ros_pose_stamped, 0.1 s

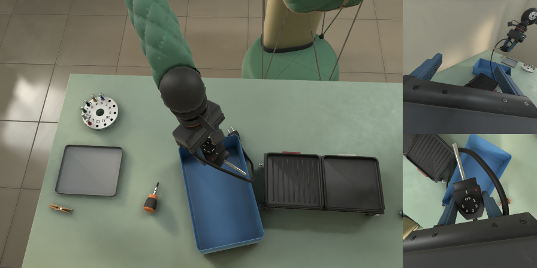R 777 -529 269, 27 19 -95, 68 -73 5, 50. L 819 -45 361, 49 -87 -7, -87 -48 -13, 110. Camera 1086 -546 1063, -41 0 -91, 13 99 -5
right_pose: {position: {x: 0.7773, y: -0.5286, z: 0.2693}, orientation: {x: -0.917, y: -0.363, z: -0.161, w: 0.039}}
right_gripper: {position: 0.0503}
left_pose: {position: {x: 0.8189, y: -0.0449, z: 0.3615}, orientation: {x: 0.607, y: -0.410, z: 0.608, w: 0.307}}
left_gripper: {position: 0.1100}

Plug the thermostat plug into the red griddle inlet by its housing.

right_pose: {position: {x: 0.7703, y: -0.5270, z: 0.2838}, orientation: {x: -0.942, y: -0.286, z: -0.172, w: 0.030}}
right_gripper: {position: 0.0420}
left_pose: {position: {x: 0.8187, y: -0.0450, z: 0.3615}, orientation: {x: 0.606, y: -0.410, z: 0.609, w: 0.307}}
